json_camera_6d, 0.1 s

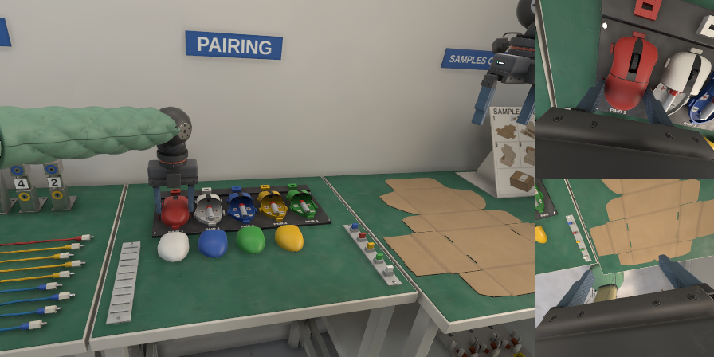R 480 -124 693, -8 89 45, 96 -5 27, 110. L -231 71 842, -8 89 44, 97 -4 26, 65. Base. Camera 494, 8 -89 -45
{"right": {"position": [0.480, -0.124, 0.693], "rotation": [-0.266, -0.449, 0.853, 0.961, -0.050, 0.273], "gripper": 0.110}, "left": {"position": [-0.231, 0.071, 0.842], "rotation": [-0.243, -0.451, 0.859, 0.966, -0.035, 0.255], "gripper": 0.065}, "base": [0.000, 0.000, 0.000]}

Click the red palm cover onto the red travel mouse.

{"right": {"position": [0.480, -0.124, 0.695], "rotation": [-0.266, -0.448, 0.853, 0.961, -0.052, 0.272], "gripper": 0.110}, "left": {"position": [-0.232, 0.075, 0.845], "rotation": [-0.245, -0.446, 0.861, 0.966, -0.038, 0.255], "gripper": 0.053}, "base": [0.000, 0.000, 0.000]}
